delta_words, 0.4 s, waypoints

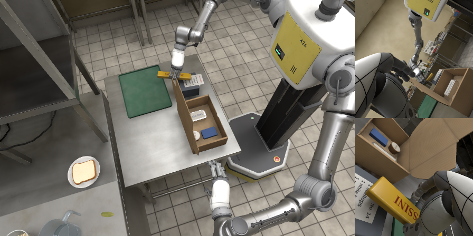R -61 1055 843, -30 95 -7, -7 -10 -99, 34, tips 14 24 134, 25 74 135, 6 75 135, -12 75 132. L 90 913 224, -31 74 60, -23 55 -80, 92, tips 10 3 134, 25 -106 135, 6 -106 135, -11 -106 131. Base. Camera 1190, -4 88 47, 100 5 0

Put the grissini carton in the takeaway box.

R right 61 down 3 near 42 tipnear 1 cw 28 tipright 3 close 15t502520495i499489497m500494498r500496499 L right 0 tipaway 0 close 1t500500500m500500500r500500500 B500500500
